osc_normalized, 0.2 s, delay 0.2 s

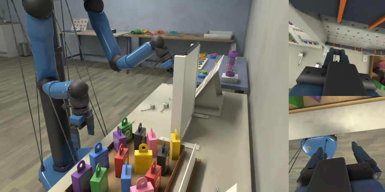R 317 -335 784, 0 0 -100, 0 -100 0, 94. L 641 67 951, 57 -3 -82, -5 -100 0, 23. Base. Camera 818 -992 1301, -31 87 -38, 94 33 0

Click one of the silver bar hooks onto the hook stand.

[0.000, 0.000, 0.000, 0.000, 0.000, 0.000, -1.00, 0.006, 0.002, 0.001, 0.004, 0.003, -0.007, 0.78, 0.000, 0.000, 0.000]
